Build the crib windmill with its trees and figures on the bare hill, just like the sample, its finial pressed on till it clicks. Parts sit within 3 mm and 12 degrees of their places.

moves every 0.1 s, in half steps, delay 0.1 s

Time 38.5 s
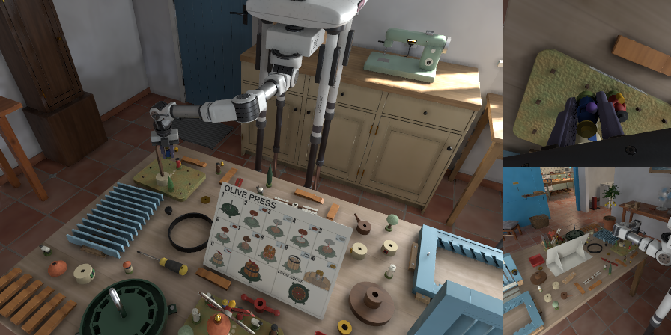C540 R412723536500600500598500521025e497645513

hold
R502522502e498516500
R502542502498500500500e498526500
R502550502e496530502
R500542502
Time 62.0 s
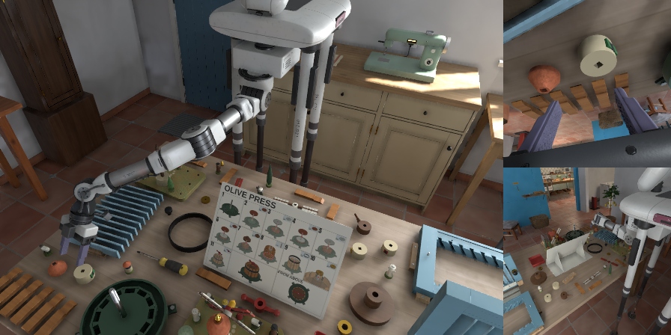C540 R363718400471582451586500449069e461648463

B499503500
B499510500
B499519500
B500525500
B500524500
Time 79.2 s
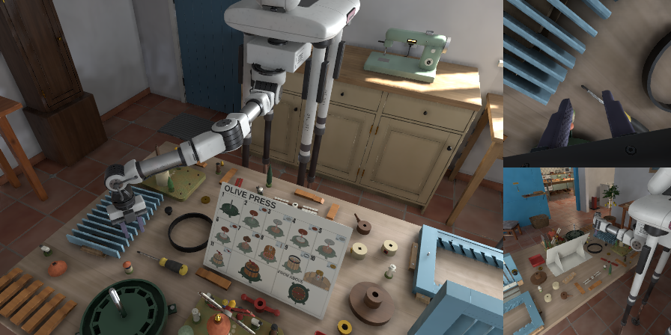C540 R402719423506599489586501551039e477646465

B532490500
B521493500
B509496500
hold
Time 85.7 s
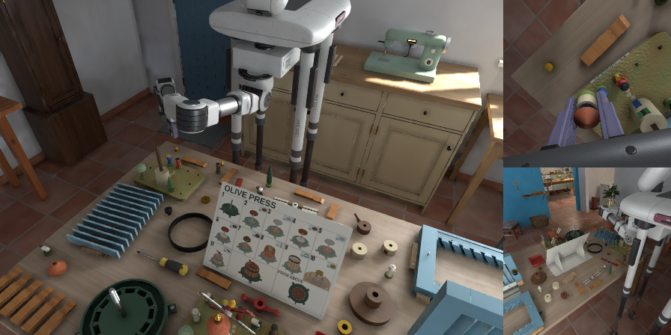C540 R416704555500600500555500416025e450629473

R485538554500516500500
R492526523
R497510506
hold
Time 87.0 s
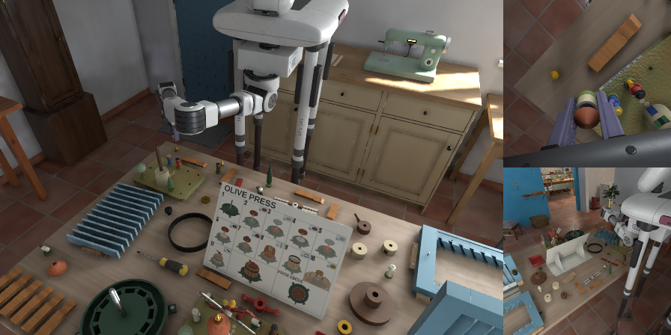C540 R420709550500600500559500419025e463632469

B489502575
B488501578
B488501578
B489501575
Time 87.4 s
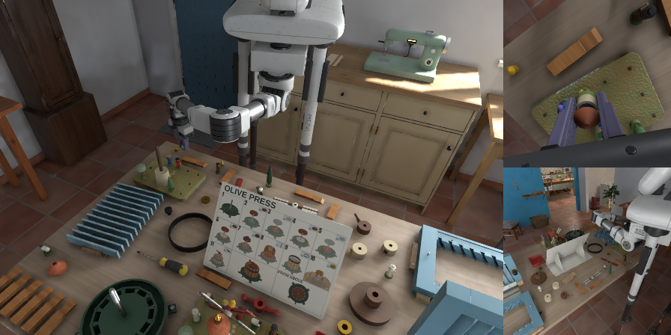C540 R435709530500600500575500434025e494632461

B490502570
B491502562
B493502552
B494501540
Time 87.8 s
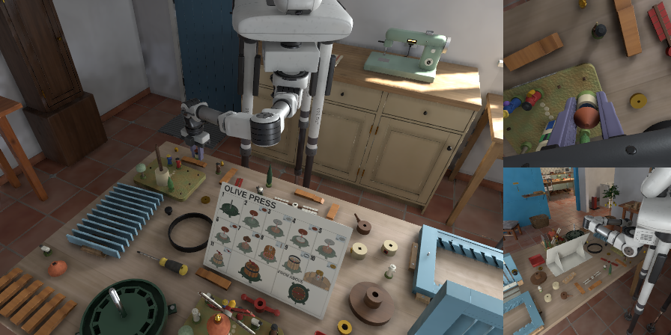C540 R451709516500600500586500449025e521632459

B496500527
B498500513
hold
hold
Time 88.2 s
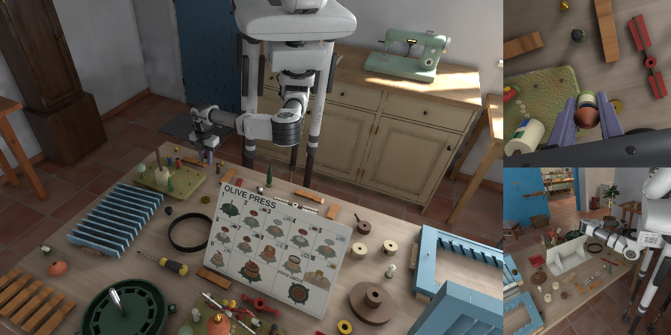C540 R458709512500600500589500455025e529632460

R492482497 B500500500
R479466492
R456466482
R437482471
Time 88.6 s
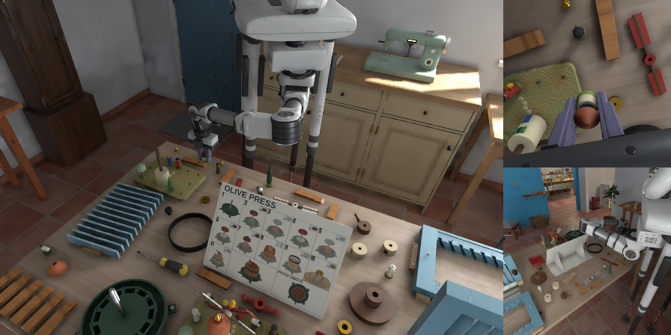C540 R455705511500600500589500455025e527631460

R431508470
R439534473
R458564482
R473582488
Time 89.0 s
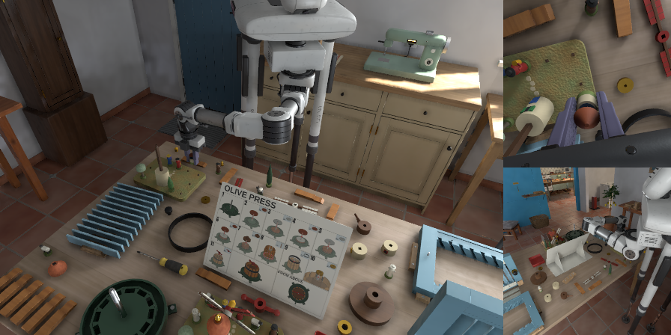C540 R442708505501600500589499455025e519635462

R485578493
R494558497
R498530500
hold
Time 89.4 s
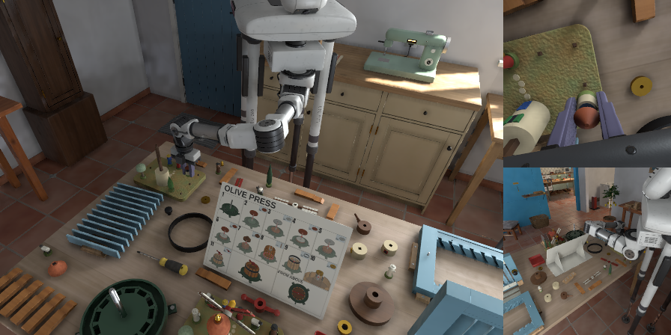C540 R440722504501600500589499455025e516642462

R500500500
R502500500500498500500
hold
hold
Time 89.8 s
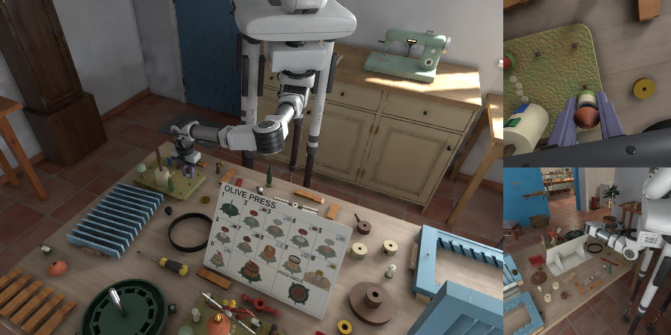C540 R440723504500600500590500456025e516642462

R498520502
R494542503502500498500
R496552502
R498544500
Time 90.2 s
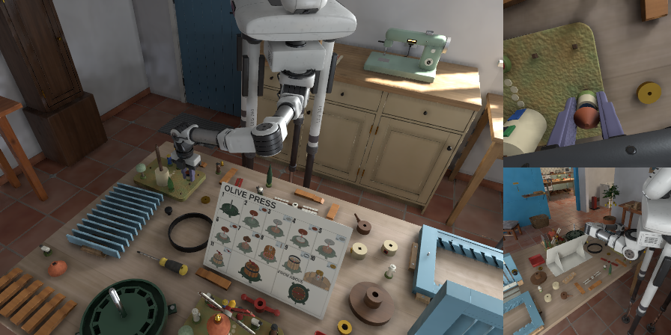C540 R439730504502600501590499456025e514645462

R500530502500496502500
R498516500500486502500
R500506500500466500500
R500502500500448500500
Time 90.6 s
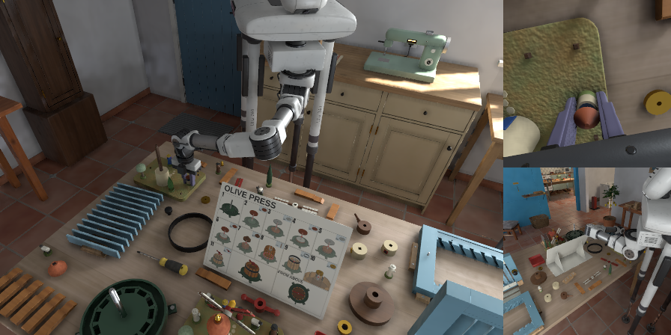C540 R439734504501600501594500466025e514648462

R500500500500436500500
R500500500500432500500
R500500502500432500500
R500500502500432500506
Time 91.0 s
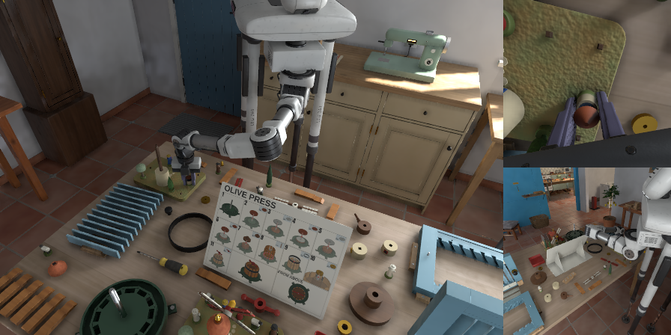C540 R439734504500600501599500510026e514649462

R500500500500430500500
R500500498500430500500
R500500500500430500500
R500500502500430500500
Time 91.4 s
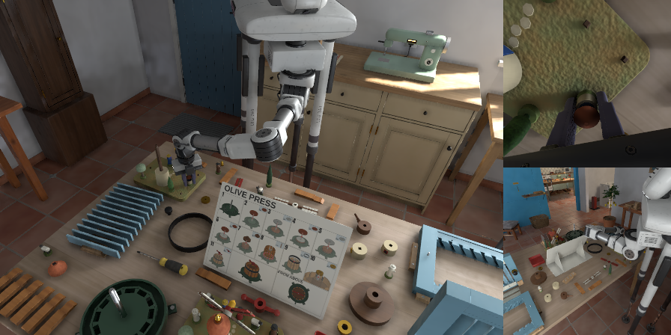C540 R439734504499600501580500560026e515649462

R500500500500430498500
R502502498500438498500
R500504500500474500500
R500506500500512500500
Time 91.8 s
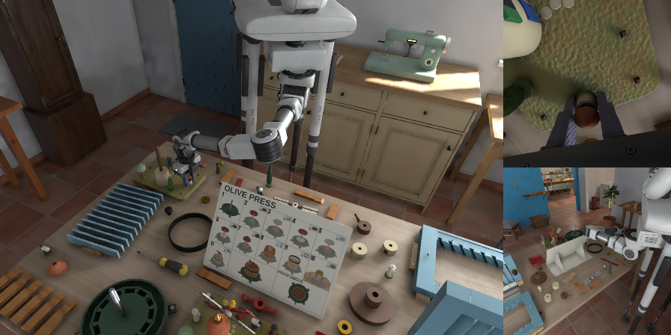C540 R439734504500600500558500582025e515650462

R498506500500520500500
hold
R500502500
R500502500500502500500
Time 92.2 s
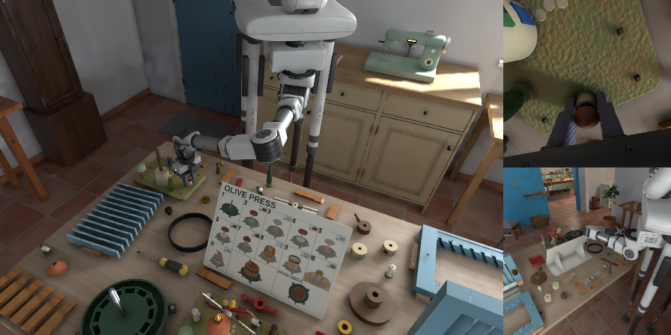C540 R439734504500600500565500576025e515650462

hold
hold
R500502500500502500510
R500502500500502500508
hold
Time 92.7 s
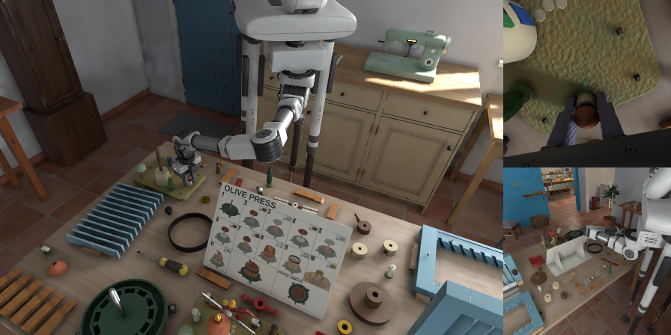C540 R439734504500600500566500576025e515650462

R500502500500500500500
hold
hold
hold
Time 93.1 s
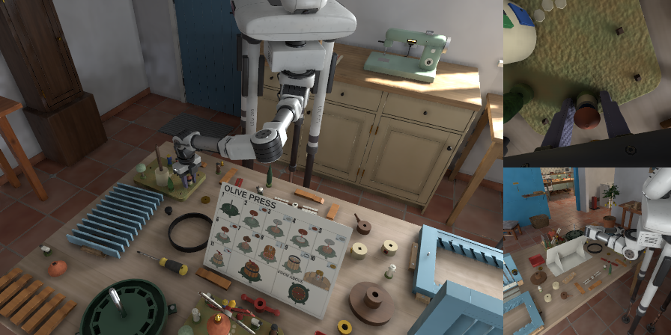C540 R439734504500600500566500575033e515650462

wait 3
R500478500
R500454500500498500500
R502438500
R510438495500498500533e514472497
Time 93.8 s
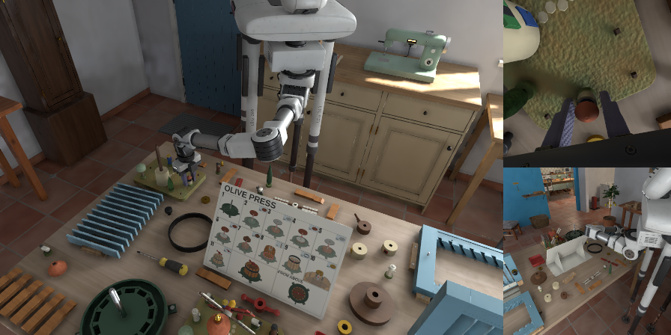C540 R439729504499600500565500576033e516646462

R532452481498498496500e537474489
R561470469495496494500
R592488452493494493500
R611494442493494491500
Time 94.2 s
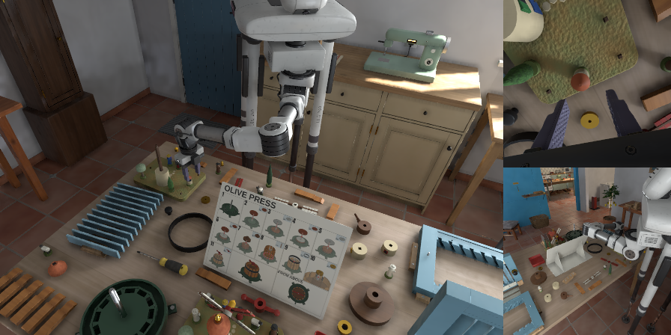C540 R448720500502600498563500577063e527641459

R621500437491494489500
R623500437491494489500
R623500435491494489500
R623500437493492487500
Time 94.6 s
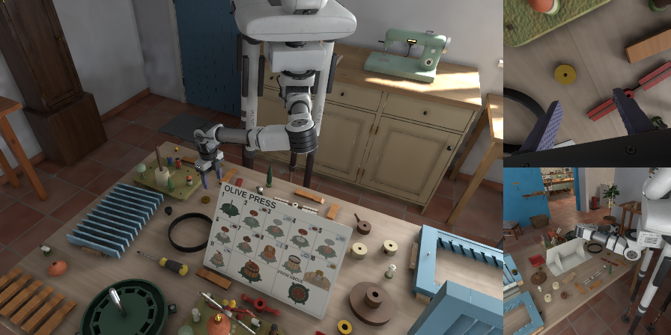C540 R472720487509599493560501580066e549635458

R623500437493492487500
R621500437493494489500
R623500435493494489500
R623500437491492487500
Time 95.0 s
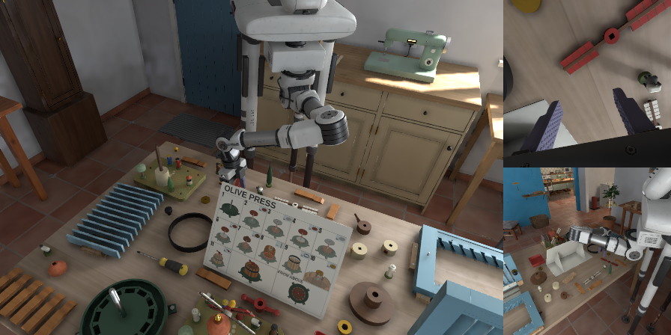C540 R500720473518598488556500583066e572628463

R621500437491492487500
R621500437493494489500
R621498437493494489500
R623498437493492489500e583494553
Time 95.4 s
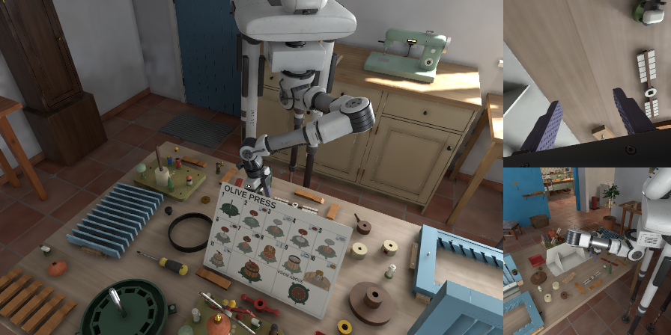C540 R522720462526595484552500585066e590622472

R623498435493492487500e585512553
R623500437493492487500e575506554
R621500437493494487500
R621498437493494489500e553500552
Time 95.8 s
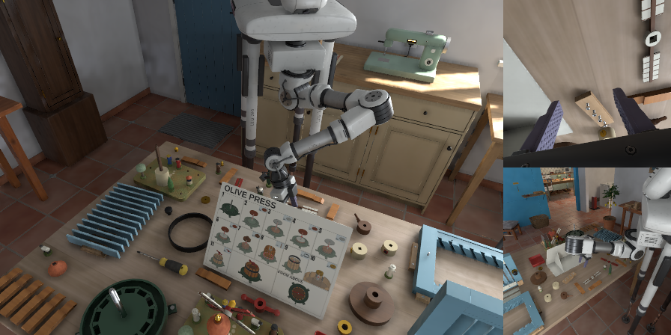C540 R547719449535592482547500588066e605622483

R623498437493494489500e559518553
R623500439493494487500e548516546
R621504439493492487500
R619506437493492487500
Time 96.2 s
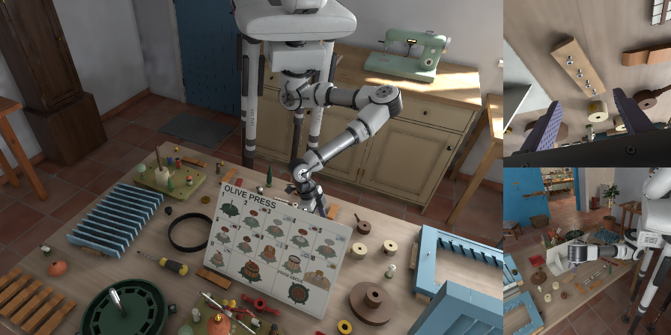C540 R572719437543588479544500590066e614625493

R619512437493494489500
R612518444495494488500
R585528458495496490500
R552532471497498494500
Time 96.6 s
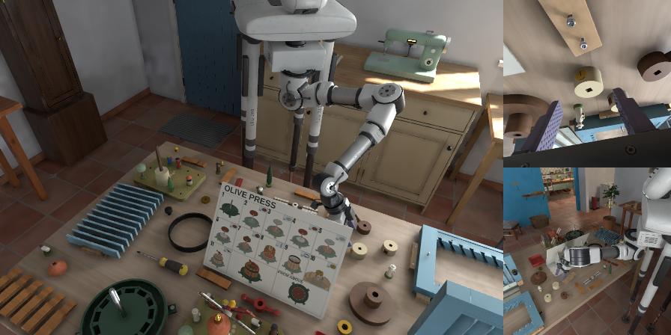C540 R598723424552583479539500592066e617627495

R523524486
hold
hold
hold
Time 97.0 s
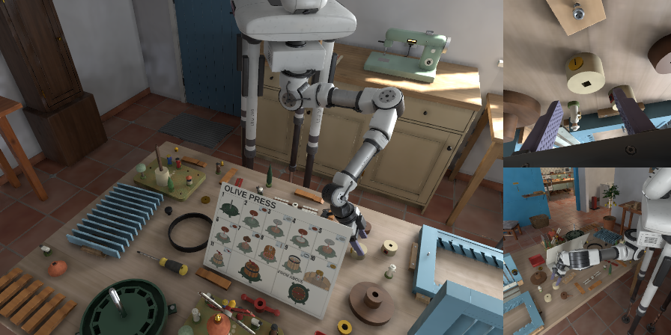C540 R601726423553582478538500592066e617629495

hold
R498526502
R499550506
R499560506
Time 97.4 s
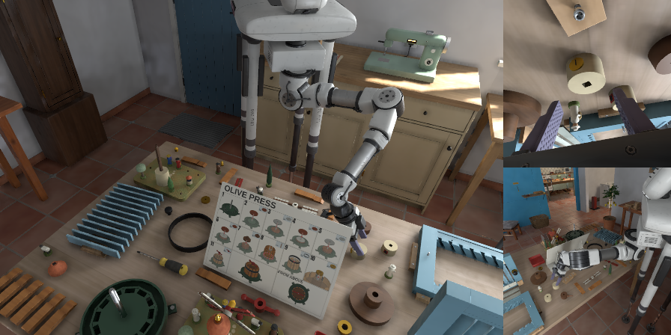C540 R601729423553582478539500592066e617632494

R500548504498500498500
R500528502
hold
hold
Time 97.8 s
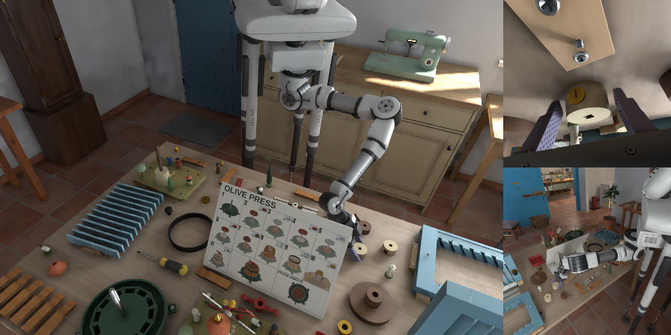C540 R600737424553582477539500592066e617636492

R500500500500500500482
hold
hold
hold
hold
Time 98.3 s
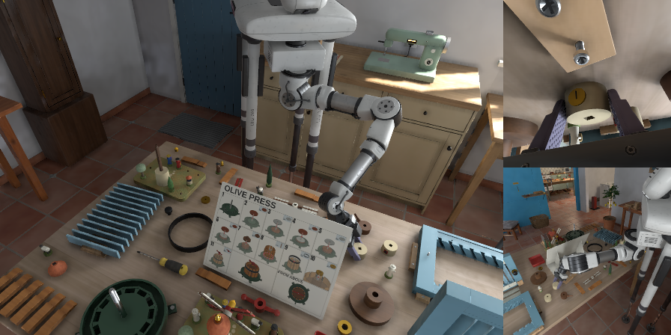C540 R600737424553582477539500592051e617636492

hold
R498472500503500506495
R498442500505500514500
R496406502508500519500
R496386502510500523500e516436551
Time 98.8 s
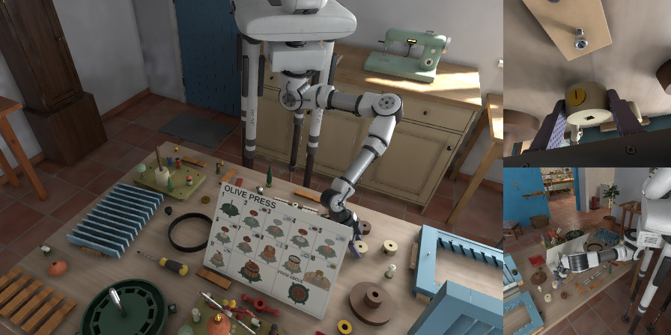C540 R600730424548585479539500592051e619629497

R494372503510500525500e519446557
R494368503512500525500e523470556
R488368505512502525500e518476549
R481372508512504525500e517494539
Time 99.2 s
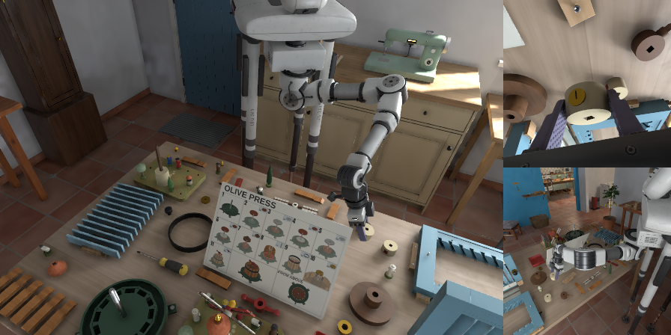C540 R599704424533593486539500592051e623621508

R460386520510510521500e513494529
R435408532510518519500
R407438542507528511500
R390466550505532506500e501512494
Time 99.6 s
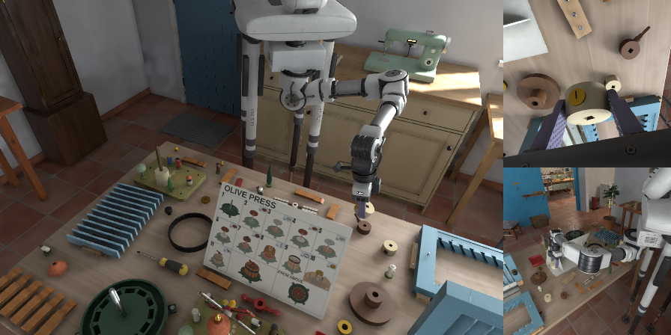C540 R589683429518598490547500588051e624618512

R382488554502534502500e500524482
R380498555500536502500
R378500555500536500500
R377502557498536498500
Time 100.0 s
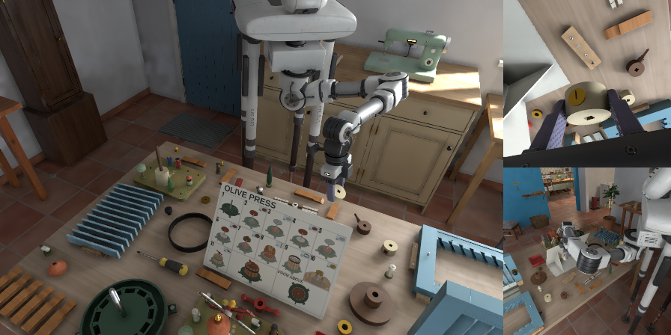C540 R565680440514598487567500574051e622620508

R376502555498536498500
R378502555498536498500
R380500555498536498500
R380498555496536498500e445518421
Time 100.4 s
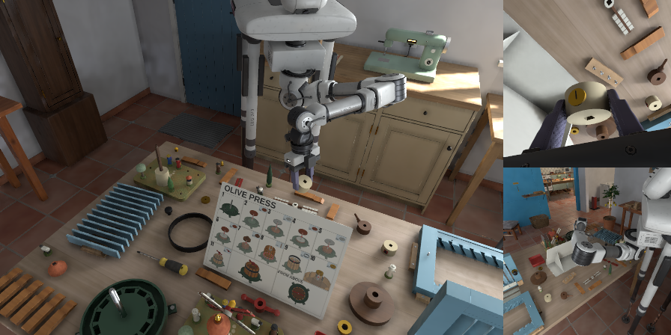C540 R537680452512598482585500552051e614617496

R380498555494536499500e434524413
R378500555494536499500
R378500555494536499500
R378500555494536499500
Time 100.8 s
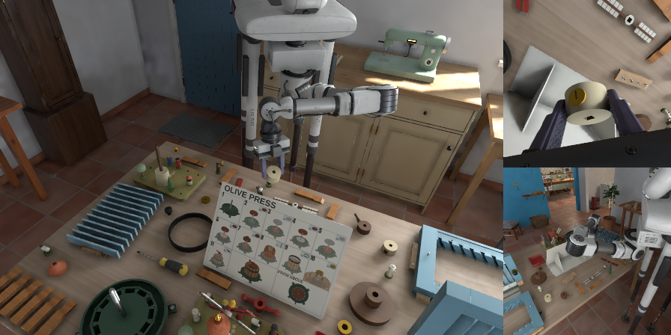C540 R512680463508597475596500529051e598618480

R378500553492536499500e383508424
R378500553492536499500e373522427
R378500555490536501500e369510443
R378498555490534501500e364488464
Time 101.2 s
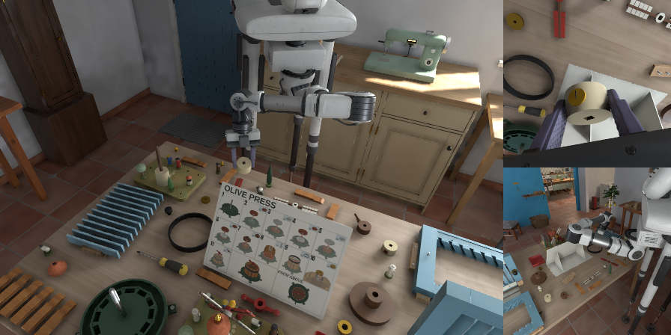C540 R491680473503595469600500507051e573619466

R376496555490534501500e363482476
R376498553490536501500e364484488
R376498553488536503500e369492495
R376498555488536505500e371526495
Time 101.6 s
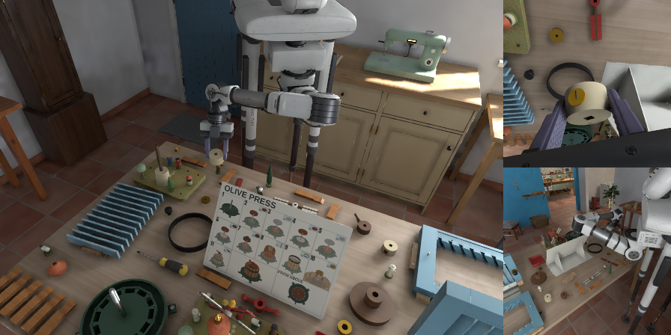C540 R466680484494592462599499483051e545616463

R376496555486536505500e374534501
R376500555486536505500
R376498555487536507500
R376498555489536509500
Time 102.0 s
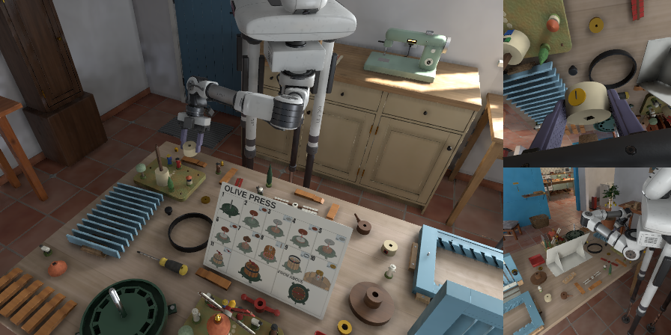C540 R440680495481588457591500459051e519620465

R378496553489536509500
R386496548489534509500
R409496540491526509500
R436498528493518507500
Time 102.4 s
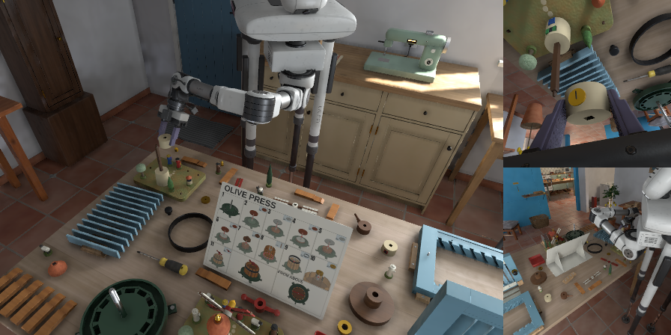C540 R416679506466584457579500438051e503620473

R467498513496510504500
hold
hold
hold
